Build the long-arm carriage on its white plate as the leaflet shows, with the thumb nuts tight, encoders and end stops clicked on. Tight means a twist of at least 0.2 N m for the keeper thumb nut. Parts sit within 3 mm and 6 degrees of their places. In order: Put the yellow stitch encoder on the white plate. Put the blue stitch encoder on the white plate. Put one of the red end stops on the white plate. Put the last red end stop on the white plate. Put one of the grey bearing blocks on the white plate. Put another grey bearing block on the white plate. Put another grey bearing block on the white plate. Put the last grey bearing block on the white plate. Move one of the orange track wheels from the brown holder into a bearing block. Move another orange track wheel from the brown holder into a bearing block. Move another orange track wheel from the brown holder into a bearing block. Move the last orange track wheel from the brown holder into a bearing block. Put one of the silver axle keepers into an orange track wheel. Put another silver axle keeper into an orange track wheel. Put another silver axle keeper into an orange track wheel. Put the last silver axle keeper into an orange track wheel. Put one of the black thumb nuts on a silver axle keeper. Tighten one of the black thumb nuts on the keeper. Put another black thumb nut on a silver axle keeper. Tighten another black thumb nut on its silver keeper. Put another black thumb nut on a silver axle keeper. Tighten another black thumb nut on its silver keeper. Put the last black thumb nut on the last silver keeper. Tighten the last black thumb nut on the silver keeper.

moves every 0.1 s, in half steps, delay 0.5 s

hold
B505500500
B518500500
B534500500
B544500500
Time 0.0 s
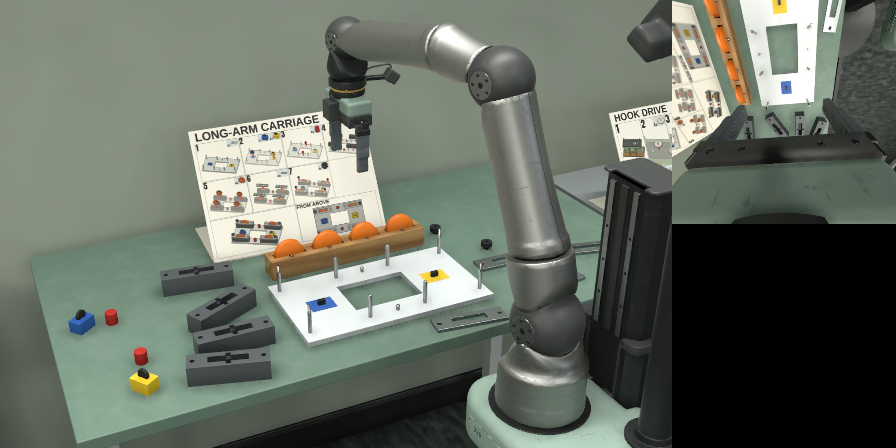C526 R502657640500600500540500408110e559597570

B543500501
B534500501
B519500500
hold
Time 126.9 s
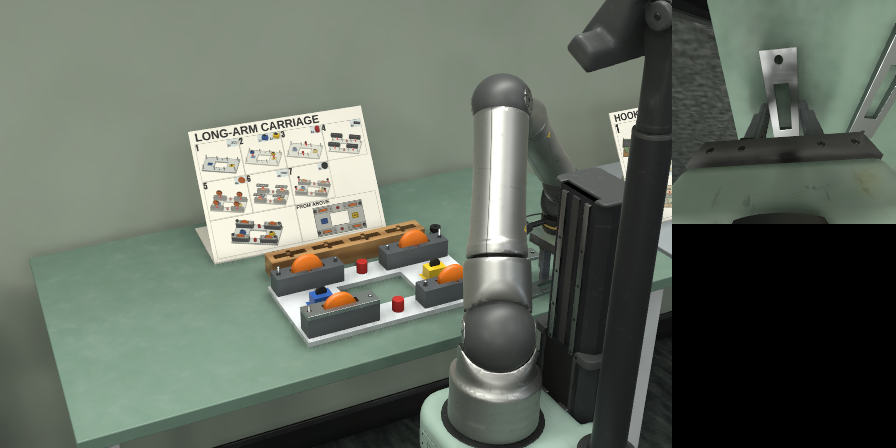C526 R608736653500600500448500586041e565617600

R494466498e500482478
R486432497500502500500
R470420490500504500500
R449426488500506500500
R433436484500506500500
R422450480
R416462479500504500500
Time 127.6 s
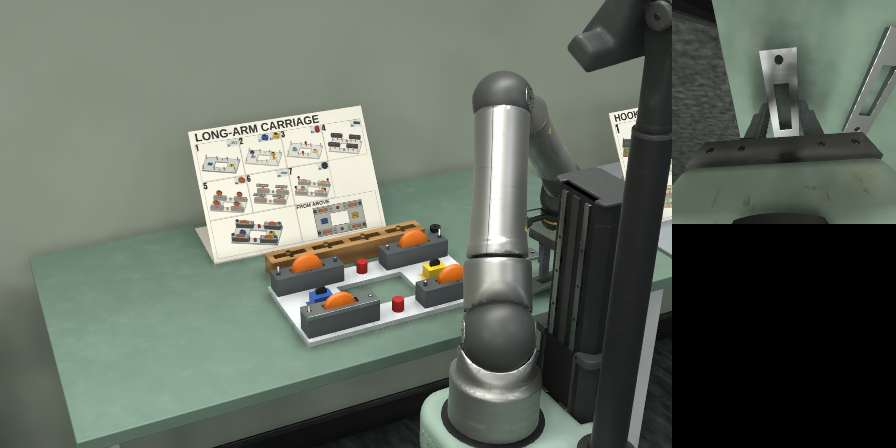C526 R607730653500600500449500586041e565615598

R410470477499506502500
R408478477497506501500
R408486477498506499500
R406496476500506500500
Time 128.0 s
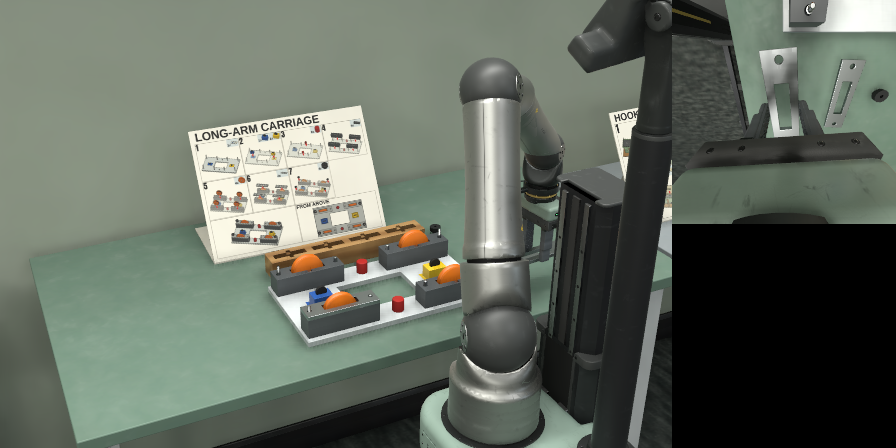C526 R594715650500600501452500588041e558606586

R408504477
R426516481499504502500
R445522487
R471516493500502500500
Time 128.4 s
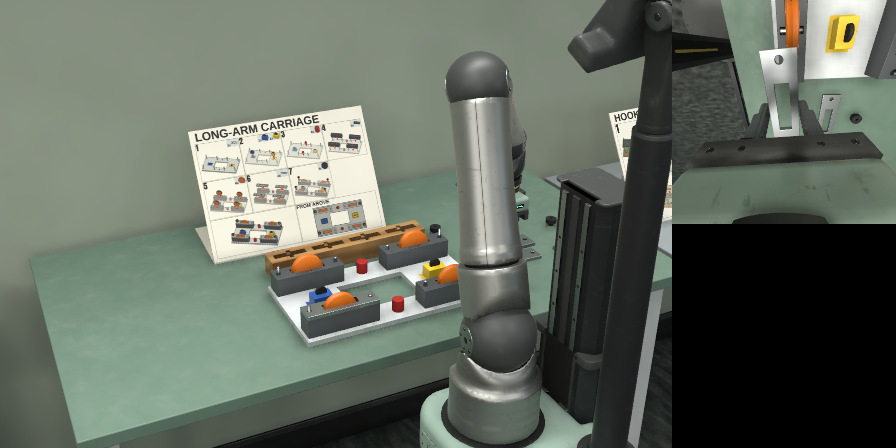C526 R574709644500600500456500590041e551600574

R491504496
hold
hold
R499508502
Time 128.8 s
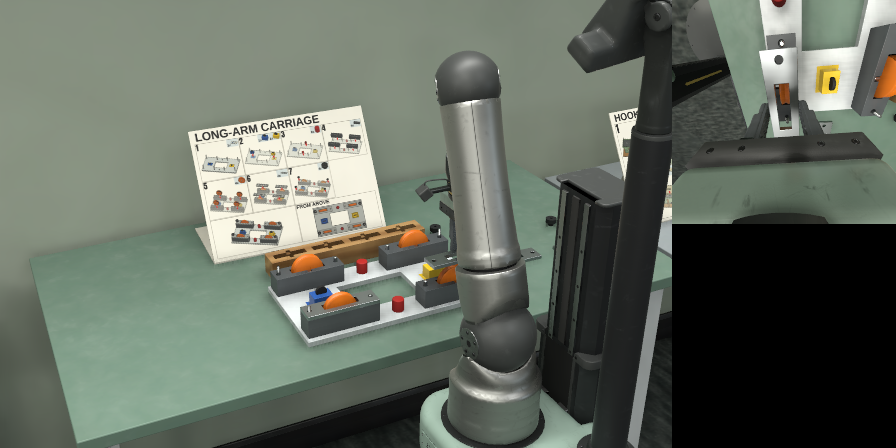C526 R556711639500600500459500591041e547598568

R499516502
R500526500
R501534498e500508522
R500532500
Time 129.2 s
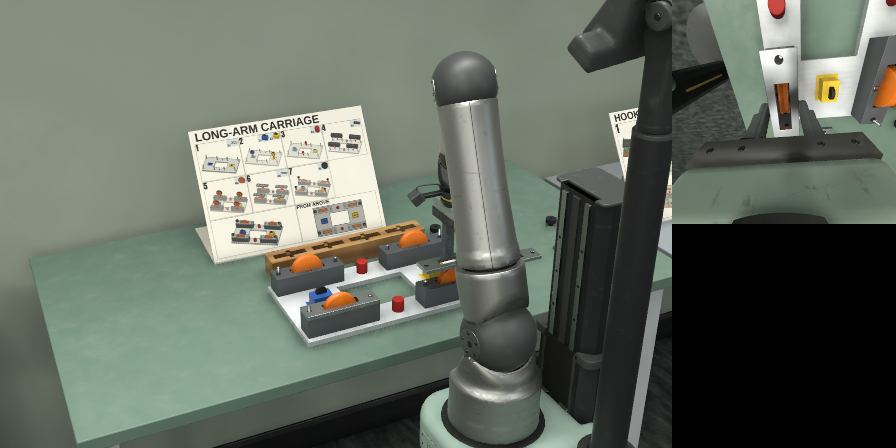C526 R554712639500600500460500591041e545598568

R500522500
R500512500
R500506500
R500504500
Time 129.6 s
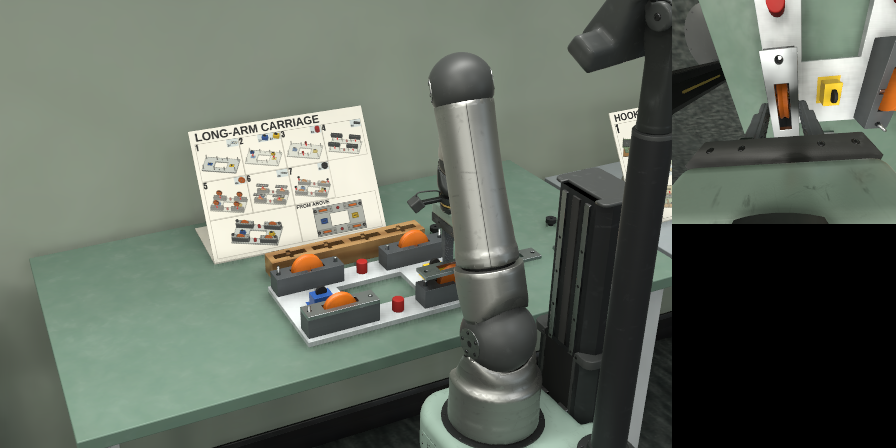C526 R554717639500600500459500591041e544599570

hold
hold
R500500500500500500515
hold
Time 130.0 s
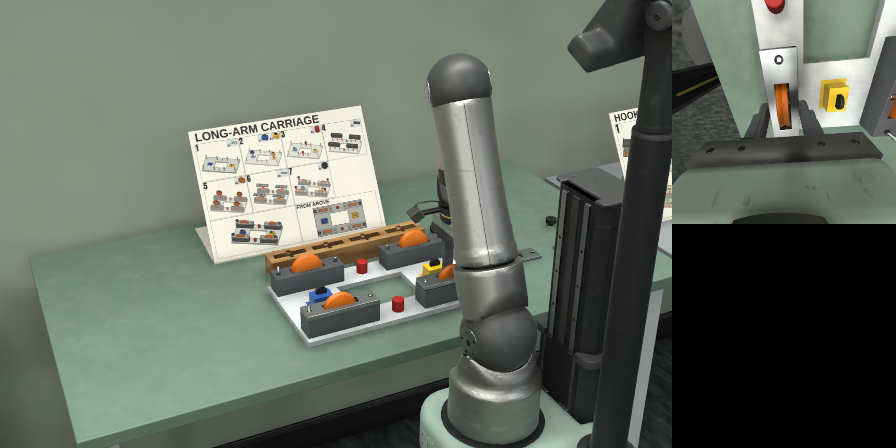C526 R554721639500600500460500591041e544601574

hold
hold
R505486504
R514458508500502500500
R533452520500504500500
